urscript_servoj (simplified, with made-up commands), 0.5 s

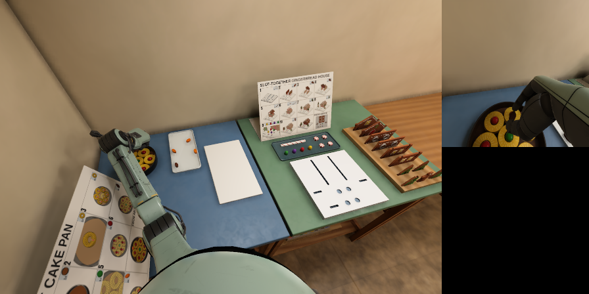R joints -41 35 78 -23 -78 67, 683 442 87, 14 35 -93, 94 -35 0, 12, tips 19 33 148, 21 77 150, 8 53 86, -13 48 76. Torso joints 668. Base. Camera 109 6 766, 67 5 -74, 7 -100 0
servoj([-0.7116, 0.6150, 1.3622, -0.4099, -1.3539, 1.1611])
rq_move(228)
set_thumb([0.019, 0.033, 0.148])
set_index([0.021, 0.077, 0.150])
set_middle([0.008, 0.053, 0.086])
set_ring([-0.013, 0.048, 0.076])
set_torso([0.668])
set_base([0.000, 0.000, 0.0000])

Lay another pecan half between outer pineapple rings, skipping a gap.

servoj([-0.7390, 0.6320, 1.2571, -0.2992, -1.1576, 1.1262])
rq_move(234)
set_thumb([0.019, 0.035, 0.148])
set_index([0.021, 0.075, 0.149])
set_middle([0.008, 0.052, 0.087])
set_ring([-0.013, 0.048, 0.077])
set_base([0.000, 0.000, -0.0004])
